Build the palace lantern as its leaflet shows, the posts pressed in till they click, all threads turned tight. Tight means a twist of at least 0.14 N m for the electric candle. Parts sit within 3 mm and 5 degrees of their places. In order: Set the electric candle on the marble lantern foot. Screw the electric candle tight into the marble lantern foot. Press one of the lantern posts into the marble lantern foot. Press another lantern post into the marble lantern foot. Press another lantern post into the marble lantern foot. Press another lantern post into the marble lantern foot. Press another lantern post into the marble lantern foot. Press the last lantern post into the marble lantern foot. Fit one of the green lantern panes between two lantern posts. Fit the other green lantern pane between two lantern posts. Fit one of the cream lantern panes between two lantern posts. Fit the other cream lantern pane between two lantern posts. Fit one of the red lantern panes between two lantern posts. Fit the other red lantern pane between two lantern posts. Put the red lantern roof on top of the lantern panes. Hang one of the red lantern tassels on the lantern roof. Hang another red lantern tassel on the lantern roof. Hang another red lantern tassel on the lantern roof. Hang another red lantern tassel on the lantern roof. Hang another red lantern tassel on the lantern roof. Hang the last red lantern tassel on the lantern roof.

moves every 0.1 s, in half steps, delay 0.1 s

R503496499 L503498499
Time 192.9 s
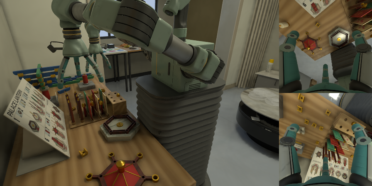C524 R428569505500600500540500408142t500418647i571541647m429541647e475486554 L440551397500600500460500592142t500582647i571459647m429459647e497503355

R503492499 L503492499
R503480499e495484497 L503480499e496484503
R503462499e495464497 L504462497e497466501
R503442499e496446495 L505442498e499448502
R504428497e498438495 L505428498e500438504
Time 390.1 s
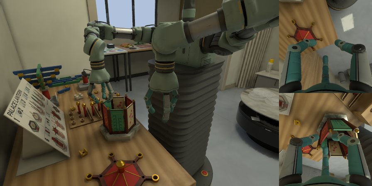C524 R453583419503600498583498555040t500472646i524514646m476514647e439513488 L515574369500600501581499558058t500537647i532482647m468481647e581491350

R410474585501500501500 L409506458499450501500
R403488590501500501500 L409512458499450501500
R401496591 L412520458499450501500
R401496591 L414528459499450501500
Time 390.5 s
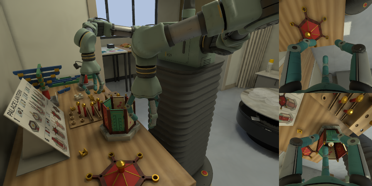C524 R439578432502600499583499555040t500472646i525514646m476514647e436508501 L501576362500600500562499578058t500537647i532482647m468481647e569494352

R403498590500500503500 L421540461499450501500
R404498588501500504500 L426550464499450501500
R404502588 L436564468499450501500
R409508584 L445574473499450501500
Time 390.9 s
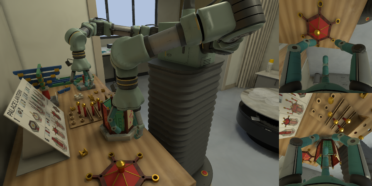C524 R423578446501600499583500555040t500472646i525514646m476514647e434508514 L488582355500600500539500592058t500537647i532482647m468481647e557500354

R427524568 L457584480499450501500
R451538547501500501500 L467590485499450501500
R476536527 L482590490499456501500
L491584494499462501500
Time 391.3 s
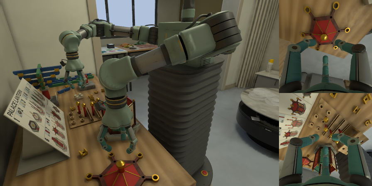C524 R411582456501600499583500555040t500472646i525514646m476514647e434510523 L480596352501600500512500599058t500537647i532482647m468481647e548510356

L500560497
hold
L503510500500496503500
hold
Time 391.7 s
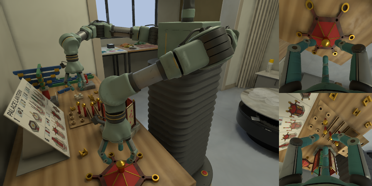C524 R411584457500600500583500555040t500472646i525514646m476514647e434512523 L480605351500600500499500600058t500537647i532482647m468481647e545518357

hold
L501498501500500500500
hold
hold
L504496501
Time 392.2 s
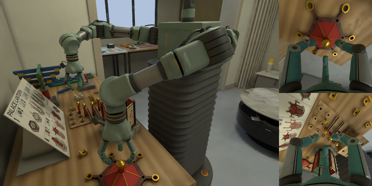C524 R411584457500600500583500555040t500472646i525514646m476514647e434512523 L479605351500600500498500600058t500537647i532482647m468481647e545518357

L504496501
hold
R504496499
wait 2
L503536500t500495500i495502500m504502500
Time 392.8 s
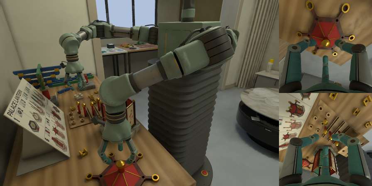C524 R411584457500600500583500555040t500472646i525514646m476514647e434512523 L479605351500600500498500600058t500537647i532482647m468481647e545518357

L504568501
L504582501t500495500i495502500m504503500
L504564501t500495500i496503500m504503500
L503534500t500495500i496503500m504502500
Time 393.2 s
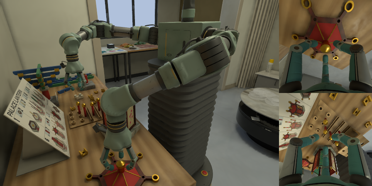C524 R411584457500600500583500555040t500472646i525514646m476514647e434512523 L480615351500600500498500600048t500532647i527484647m472484646e544524357

L504514501t500495500i496503500m504502500
Lt500495500i495502500m504502500
Lt500495500i495502500m504502500
Lt500495500i495502500m504502500
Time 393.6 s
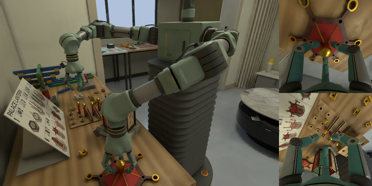C524 R411584457500600500583500555040t500472646i525514646m476514647e434512523 L480618351500600500498500600036t500525647i522487647m476486646e543527358

Lt500495500i496503500m504502500
Lt500495500i496503500m504503500
Lt500495500i496503500m504503500
Lt500495500i495503500m504503500
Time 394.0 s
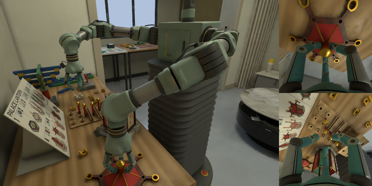C524 R411584457500600500583500555040t500472646i525514646m476514647e434512523 L480618351500600500498500600025t500519647i518490647m481489647e543527358

Lt500500499i495503500m504502500
Lt500501500i495503500m504502500
Lt500498499i498501499m501501499
Lt500486494i484509490m515509491
L504494501t500475487i471516478m528516480
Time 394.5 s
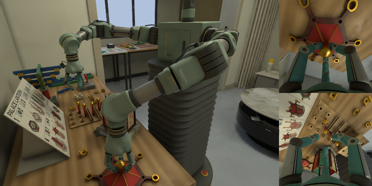C524 R411584457500600500583500555040t500472646i525514646m476514647e434512523 L480618351500600500498500600019t500518647i514492647m484491647e543527358

L503472503t500469480i464521467m536520469
L503442503t500476485i470518476m530517477
L501406507500498500500t500479488i473517479m528516480e500438500
L503380511t500480489i475516481m527515482
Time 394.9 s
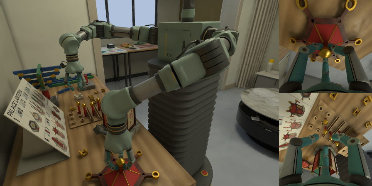C524 R411584456500600500583500555040t500472646i525514646m476514647e434512523 L480614351500600500499500600015t500514645i512492646m485491646e544525357

L502364521500496500500t500477487i471517477m530517478
R503498500 L499356533t500475484i468519473m533518474
L497358548500496500500t500472481i466520469m536520470
L495362562501496499500
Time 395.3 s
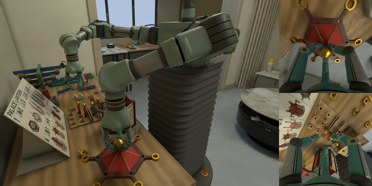C524 R411584457500600500583500555040t500472646i525514646m476514647e434512523 L479593355499600500497500600015t500514646i512492646m485491646e546511357

L492374579501496499500
L491384592501496499500
L489398608
L489412619500496500500
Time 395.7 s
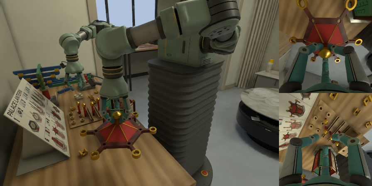C524 R411584456500600500583500555040t500472646i525514646m476514647e434512523 L477574367500600500495500600015t500514645i512492646m485491646e546497360

L487426630
L487440636500496500500
L484454642
L484466644500496500500
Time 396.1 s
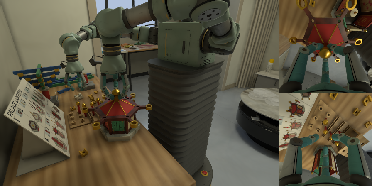C524 R411584456500600500583500555040t500472646i525514646m476514647e434512523 L475563387500600500493500600015t500514645i512492646m485491646e542488367

L482476646500496500500
L485486646
L487506641503496500500
L488528629
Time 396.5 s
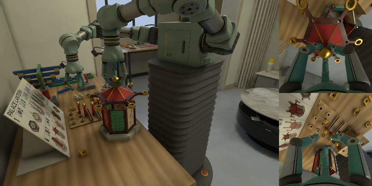C524 R411584457500600500583500555040t500472646i525514646m476514647e434512523 L471559410500600499491501600015t500514645i512492646m485491646e534484377

L492554596501496501500
L495566559
L500554528
hold
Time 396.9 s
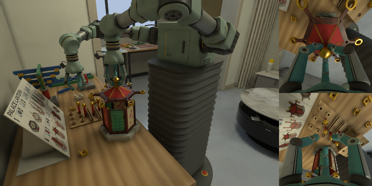C524 R411584457500600500583500555040t500472646i525514646m476514647e434512523 L470567425500600500489500599015t500514645i512492646m485491646e525488384

L504510501i466520470m536519470
hold
hold
hold
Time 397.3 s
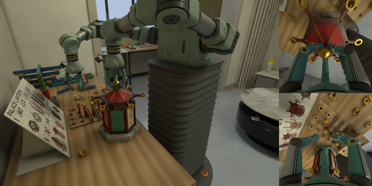C524 R411584456500600500583500555040t500472646i525514646m476514647e434512523 L470570425500600500489500599015t500514645i512492646m485491646e524491385

L501502501499504499500
L499506501499508499500
L499508501497508497500
L500508500
L501506501499504499500
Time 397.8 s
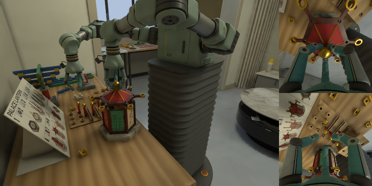C524 R411584457500600500583500555040t500472646i525514646m476514647e434512523 L469571426501600499492501600015t500514645i512492646m485491646e523491385

L504508501
L504510501
L504514501
L503514500
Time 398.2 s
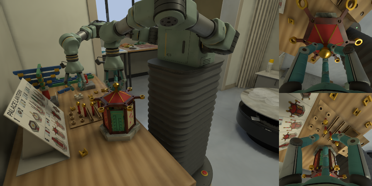C524 R411584457500600500583500555040t500472646i525514646m476514647e434512523 L469573426501600499493502600015t500514645i512492646m485491646e522492386

L503514500e493510504
L503512500e496506504
L503510500
Li466519470m537518470
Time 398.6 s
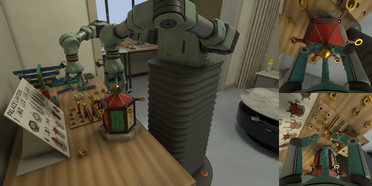C524 R411584456500600500583500555040t500472646i525514646m476514647e434512523 L469576426501600499494501600015t500514645i512492646m485491646e521493386

hold
hold
hold
R503476500 Lt500486493i480511488m521511488
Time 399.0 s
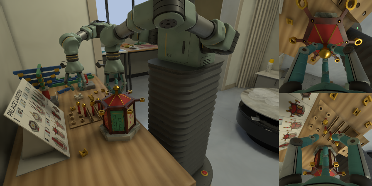C524 R411584457500600500583500555040t500472646i525514646m476514647e434512523 L469577426501600498494502600015t500514645i512492646m485490646e521493386

R503456500 L504498499t500501500i499500500m501500500
R503438500 Lt500501500i501499500m499499500
R504440501 L504498499t500502500i502499500m498499500
R503454500 Lt500503499i503499499m498498499
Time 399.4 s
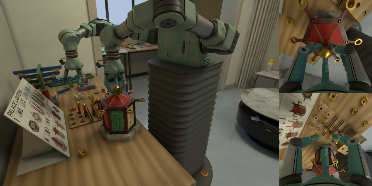C524 R411578457500600499583500555040t500472646i525514646m476514647e434510523 L469577426501600498494502600019t500516646i514491647m483489646e521493386

L503496500t500508500i508496500m494496500
Lt500511501i510495500m492496500
L503494500m495498500
L503490500i504498500m498500500
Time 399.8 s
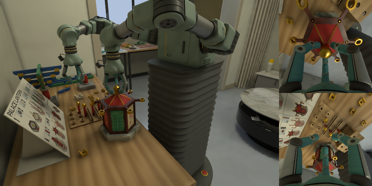C524 R411574457500600500583500555040t500472646i525514646m476514647e435507523 L469576426501600499494502600036t500525646i522487646m477486646e521493386

L503482500
L503460500
L507438496
L518422473
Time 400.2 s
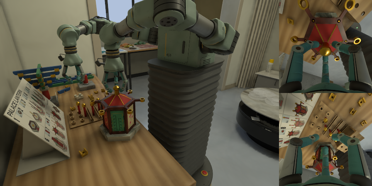C524 R411574457500600500583500555040t500472646i525514646m476514647e435507523 L469573426501600499494501600040t500528646i524486646m476486646e522492387

L534422446
R506496500 L550444418
L562468398
L569488385
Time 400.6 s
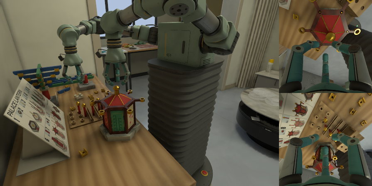C524 R411574457500600500583500555040t500472646i525514646m476514647e435507523 L473563417501600499494501600040t500528646i524486646m476486646e529485382

L570496381
L570498381500500500500
L570496381
L570498381
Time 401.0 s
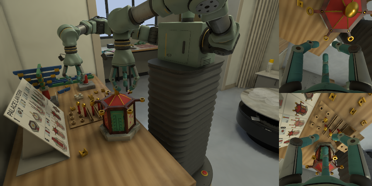C524 R411574456500600500583500555040t500472646i525514646m476514647e435507523 L484562399501600499494501600040t500528646i524486646m476486646e542484370

L570498381500500500500
L571498379
L570498381
L570498381
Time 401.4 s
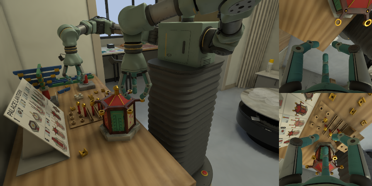C524 R411574457500600500583500555040t500472646i525514646m476514647e435507523 L494562380501600499494501600040t500528646i524486646m476486646e557485360

L570498381500500500500
L570498381
L570498381
L570500381500500500500
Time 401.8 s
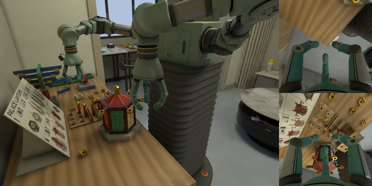C524 R411574456500600500583500555040t500472646i525514646m476514647e435507523 L505562361500600500494500600040t500528646i524486646m476486646e572487354

L569504382
L566522388e555542476
L560540399500500500500e542548477
L545560426
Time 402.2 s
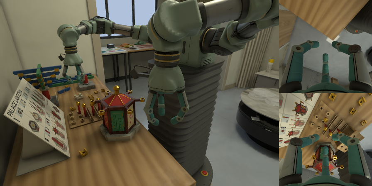C524 R411574456500600500583500555040t500472646i525514646m476514647e435507523 L515564342500600500494500600040t500528646i524486646m476486646e584490350

L529566453
L515550479
hold
L503508500
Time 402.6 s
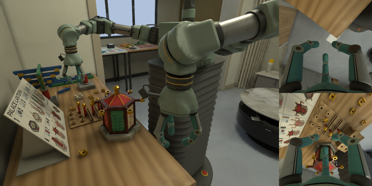C524 R411574456500600500583500555040t500472646i525514646m476514647e435507523 L520573334500600500494500600040t500528646i524486646m476486646e588497347

hold
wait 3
R501498501
R500498503 L501496504
hold
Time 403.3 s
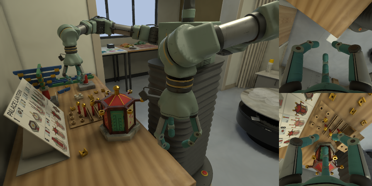C524 R411574456500600500583500555040t500472646i525514646m476514647e435507523 L520574334500600500494500600040t500528646i524486646m476486646e588498347

hold
L500496503
R501498501
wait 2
B496502501
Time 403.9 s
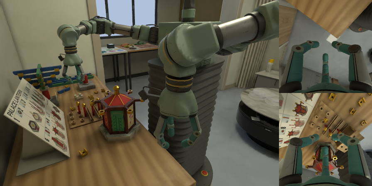C524 R411574456500600500583500555040t500472646i525514646m476514647e435507523 L520574334500600500494500600040t500528646i524486646m476486646e588498347

B486509504
B473517507
B466522508
B468521508
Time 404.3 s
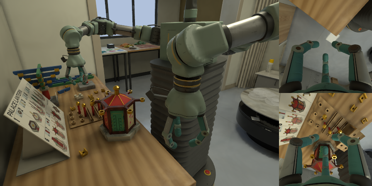C524 R417575456501600500583499556040t500472646i525514646m476514647e440507523 L528574335501600500493500600040t500528646i524486646m476486646e595498348

B480514505
hold
hold
hold
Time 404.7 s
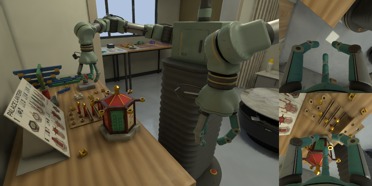C524 R430573454499600500582501557040t500472646i525514646m476514647e450507521 L542574335499600500491500600040t500528646i524486646m476486646e607498350

R496502504500500500500
hold
L521492505
hold
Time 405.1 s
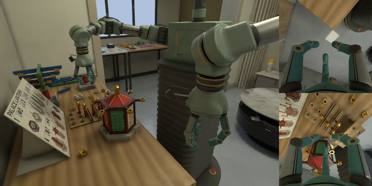C524 R427574455500600500582500557040t500472646i525514646m476514647e450507522 L539574335501600500491500600039t500528646i524486646m476486646e607498349

hold
hold
hold
hold
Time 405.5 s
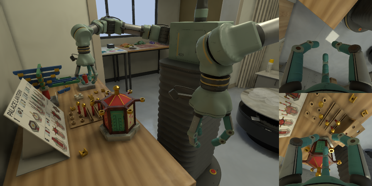C524 R428574454500600500582500557040t500472646i525514646m476514647e450507522 L540574335500600500491500600039t500528646i524486646m476486646e607498349

hold
hold
R501516510500494500500t500498500i502502500m498501500
R494538517500488500500
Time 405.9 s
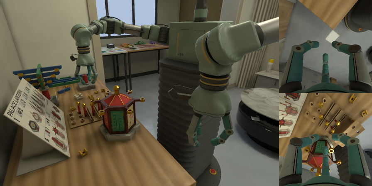C524 R428574455500600500582500557040t500472646i525514646m476514647e450507522 L540574335500600500491500600039t500528646i524486646m476486646e607498349

R493570521500478500500m498501500
R494590520500472500500
R497604514500470500500
R500606508500470500500
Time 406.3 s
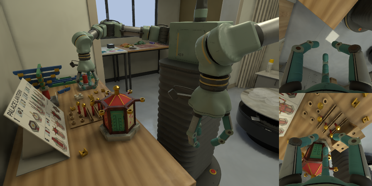C524 R426585457500600500575500566045t500470646i526515646m474515647e449511523 L540574335500600500491500600039t500528646i524486646m476486646e607498349

R501594504500474500500
R503578503500480500500
R503550503 L501498501
hold
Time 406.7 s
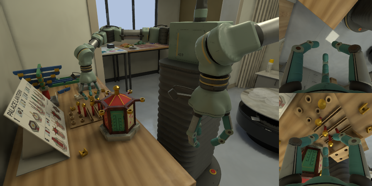C524 R426600458501600500565499576045t500470646i526516646m474515647e448520522 L540574335500600500491500600039t500528646i524486646m476486646e607498349

hold
R501498501
hold
hold
R500522500t500504500i496498500m504497500
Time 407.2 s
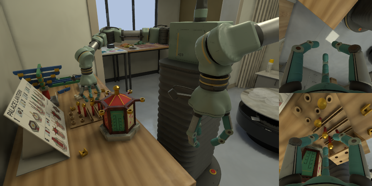C524 R426602458500600500564500577045t500470646i526516646m474515647e448522522 L540574335500600500491500600039t500528646i524486646m476486646e607498349

R499544501499500501500
R499552501t500504500m504498500
R499542501t500504500i497498500m505498500
Rt500504500i497498500m505498500
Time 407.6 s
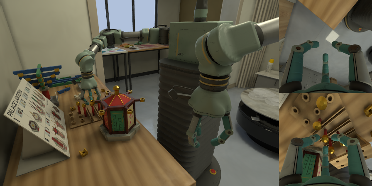C524 R426608458500600500564500577036t500474646i523514646m478513647e448525521 L540574335500600500491500600039t500528646i524486646m476486646e607498349

R501508501t500504500i497498500m505497500
Rt500504500i496498500m505497500
Rt500504500i496498500m505497500
Rt500504500i496498500m505497500
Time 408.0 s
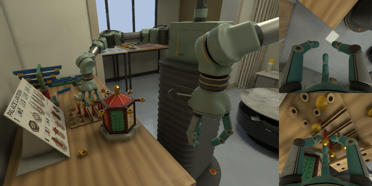C524 R426610458500600500564500577026t500479646i519511646m483510647e448526521 L540574335500600500491500600039t500528646i524486646m476486646e607498349

R501494501t500504500i496498500m505497500
R501476501t500504500i496498500m505497499
R501452501t500501500i500499500m502499499
R504422501t500511495i486491492m515491491
